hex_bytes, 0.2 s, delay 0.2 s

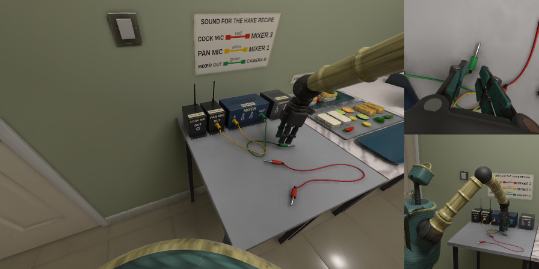R 367 446 507, 0 100 -1, -8 -1 -100, 29. Camera 505, 0 65 76, 100 0 0

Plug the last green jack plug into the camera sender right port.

8037FF8A8800800800BC8
